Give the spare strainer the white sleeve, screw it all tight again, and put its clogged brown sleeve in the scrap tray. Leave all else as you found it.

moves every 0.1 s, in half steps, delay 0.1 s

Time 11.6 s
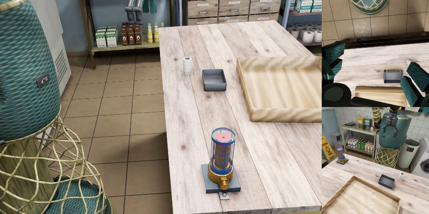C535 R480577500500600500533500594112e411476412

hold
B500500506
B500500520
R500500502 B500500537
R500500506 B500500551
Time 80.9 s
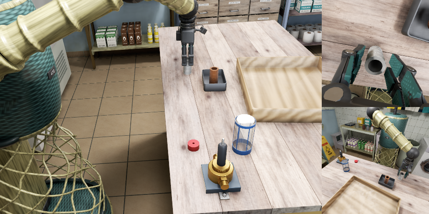C535 R522644556499600500495500400043e478538455

hold
hold
R500472498500498498493e498488489
R501438494
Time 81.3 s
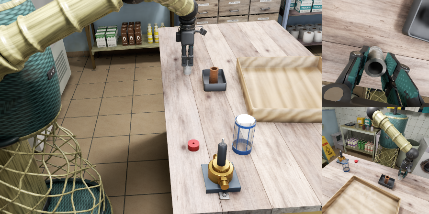C535 R522645556500600500495500400034e478538454

R503412474
R500408455
R504416434500498502500e486452430
R507430420e489462419
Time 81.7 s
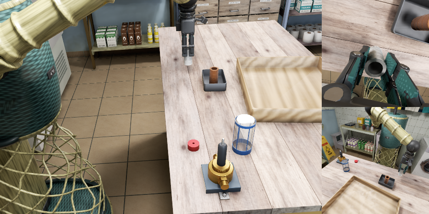C535 R522626549501600500496500400034e475526443

R507442408500498502500
R506452401
R507460398
R507466396500498502500e483480405
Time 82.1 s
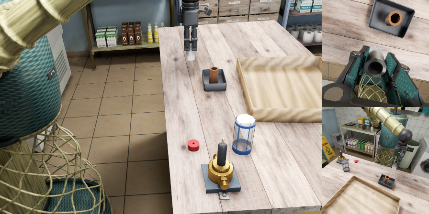C535 R523615531501600501497501400034e472520429

R509470394e483486405
R510474392e478488409
R508478392498498500500e476490410
R505482393e474492412
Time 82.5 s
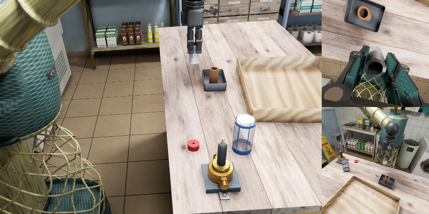C535 R525608505500600501498501400034e467516403

R508482392e471494415
R508486392500498502500e471500415
R508488392e469502417
R508488392498498500500e466504420
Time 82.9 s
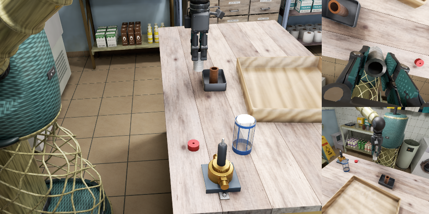C535 R527605482500600501500501400034e460515384

R505490393498498500500e465506422
R507490394e463508424
R508492392500498502500e462510428
R508496392e462514430
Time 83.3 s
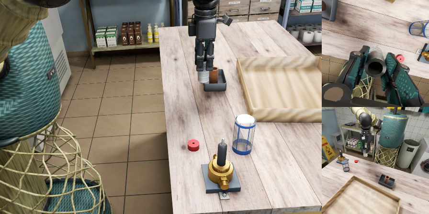C535 R529603461501600501501501400034e454517371

R507494394e462516432
R505494393498498500500e461518434
R506496391e461518438
R508498392e460520442
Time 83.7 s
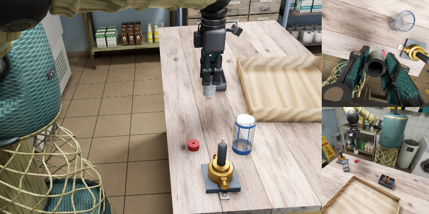C535 R530601434500600501503501400034e443521352

R508498392e461522446
R507498394498498500500e461522448
R507500394e462522450
R507504398498498500500e466522455
